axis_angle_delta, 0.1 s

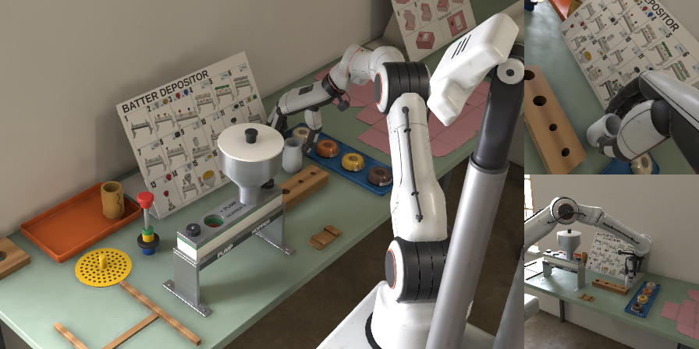R 636 -409 80, 4 2 -100, 90 44 4, 45, tips 22 33 177, 30 99 178, 6 101 178, -18 99 173, -39 103 155. Base. Camera -333 1040 1276, 48 -65 -60, -79 -61 3

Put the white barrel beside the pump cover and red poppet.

position: 0.0 0.0 0.0; rotation: -0.74 -0.66 -0.12 0.1; gripper: 3.1; thumb: 0.1 1.2 -0.3; index: -0.1 -0.3 -0.1; middle: 0.0 0.0 -0.1; ring: 0.0 0.1 0.0; little: 0.0 -0.1 0.0
base: 0.0 0.0 0.0
